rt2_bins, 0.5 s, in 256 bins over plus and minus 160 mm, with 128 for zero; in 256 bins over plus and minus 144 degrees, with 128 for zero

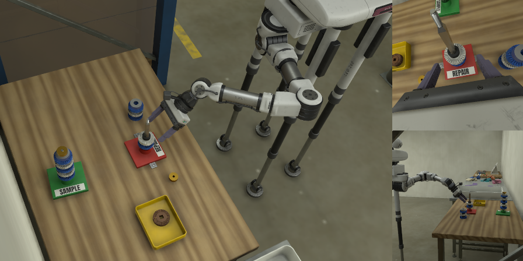R 785 113 112, 71 -2 -70, -3 -100 0, 85. Camera 1291 928 1457, -38 -45 -81, -86 49 14

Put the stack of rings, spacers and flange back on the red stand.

0 113 53 128 128 128 128 59
